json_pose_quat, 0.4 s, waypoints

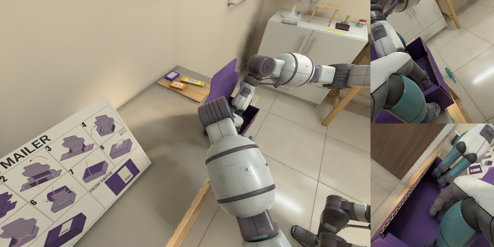R 721 -21 826, 16 4 -99, 0 100 4, 55, tips 22 20 153, 30 95 154, 6 96 154. L 683 128 846, 0 -1 -100, 4 100 -1, 4, tips 23 -49 151, 30 -72 153, 7 -73 154. Base. Camera 581 588 1416, 38 -56 -74, -82 -58 2
{"right": {"position": [0.721, -0.021, 0.826], "rotation": [0.080, 0.003, 0.997, 0.022], "gripper": 0.055, "thumb": [0.022, 0.020, 0.153], "index": [0.030, 0.095, 0.154], "middle": [0.006, 0.096, 0.154]}, "left": {"position": [0.683, 0.128, 0.846], "rotation": [0.000, 0.019, 1.000, -0.003], "gripper": 0.004, "thumb": [0.023, -0.049, 0.151], "index": [0.030, -0.072, 0.153], "middle": [0.007, -0.073, 0.154]}, "base": [0.000, 0.000, 0.000]}

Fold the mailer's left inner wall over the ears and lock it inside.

{"right": {"position": [0.730, -0.017, 0.881], "rotation": [0.070, 0.007, 0.996, 0.049], "gripper": 0.044, "thumb": [0.021, 0.028, 0.153], "index": [0.030, 0.091, 0.154], "middle": [0.006, 0.092, 0.154]}, "left": {"position": [0.686, 0.128, 0.846], "rotation": [-0.001, 0.018, 1.000, -0.003], "gripper": 0.000, "thumb": [0.025, -0.072, 0.141], "index": [0.030, -0.059, 0.148], "middle": [0.007, -0.065, 0.150]}}
